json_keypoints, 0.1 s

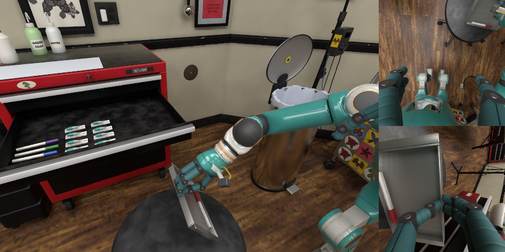R 690 -323 657, 72 -11 -69, 68 -9 72, 0, tips 0 -8 144, 12 7 146, -12 7 146. L 433 -75 885, 0 0 -100, 0 -100 0, 126, tips 0 75 145, 12 -74 147, -12 -74 147. Camera 834 -2 1105, -37 -74 -56, -90 44 2
{"right": {"points": [604.1, -309.3, 739.9, 683.2, -321.7, 649.9, 696.9, -323.5, 664.4], "thumb": [0.0, -7.8, 144.3], "index": [11.5, 6.9, 145.9], "middle": [-11.5, 6.6, 146.0]}, "left": {"points": [433.2, -75.2, 1005.1, 433.1, -148.3, 885.2, 433.1, -2.2, 885.1], "thumb": [0.0, 75.1, 145.4], "index": [11.5, -74.0, 146.6], "middle": [-11.5, -74.0, 146.6]}}

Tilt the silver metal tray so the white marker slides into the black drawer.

{"right": {"points": [603.0, -312.2, 752.1, 681.8, -324.6, 661.9, 695.5, -326.3, 676.4], "thumb": [0.0, 15.2, 130.3], "index": [11.5, -10.2, 137.8], "middle": [-11.5, -11.2, 137.1]}, "left": {"points": [433.0, -75.1, 1005.1, 433.0, -148.3, 885.2, 433.0, -2.2, 885.1]}}
